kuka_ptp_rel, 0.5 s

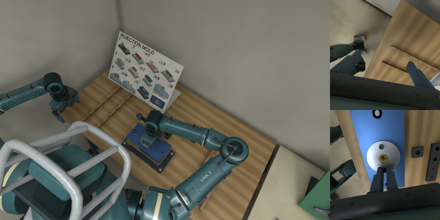R joints 108 42 -105 123 100 -80 6, 359 -134 133, -1 0 -100, 95 -30 -1, 9. L joints 94 64 -84 115 95 -98 -48, 406 281 164, 0 0 -100, 99 -16 0, 110. Torso joints 403. Base. Camera -19 -206 1042, 53 5 -85, 21 -97 7

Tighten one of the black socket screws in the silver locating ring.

R: PTP_REL {A1 3.06, A2 -0.77, A3 -3.34, A4 0.17, A5 1.29, A6 2.31, A7 57.00}
R: GRIP(0.0)
L: PTP_REL {A1 0.03, A2 0.06, A3 0.03, A4 0.06, A5 0.03, A6 -0.02, A7 0.01}
